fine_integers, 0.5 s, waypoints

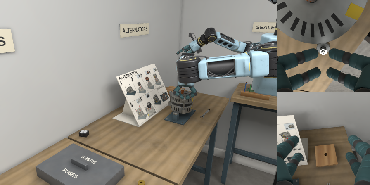R 585 -302 330, 78 -9 -61, -11 -99 0, 87, tips 19 -52 131, 19 52 131, -19 52 131, -19 -52 131. L 435 41 141, -4 11 -99, -94 -34 0, 14, tips 19 15 109, 19 -16 109, -19 -13 108, -19 13 108. Base. Camera 82 1064 565, 50 -79 -34, -84 -54 0
58535,-30159,33017,27736,-1594,13575,8700,1874,-5160,13090,1857,5160,13138,-1857,5179,13142,-1857,-5174,13127,43472,4071,14055,-25102,17646,1432,1415,1858,1472,10910,1857,-1563,10862,-1857,-1262,10829,-1857,1250,10835,0,0,0

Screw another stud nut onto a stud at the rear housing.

58584,-30134,32997,27727,-1584,13574,8665,1871,-5180,13092,1857,5213,13138,-1857,5173,13139,-1857,-5245,13109,42209,2024,14061,-31351,-1583,2294,1278,1857,1482,10863,1857,-1462,10873,-1857,-1364,10854,-1857,1352,10859,30,8,0
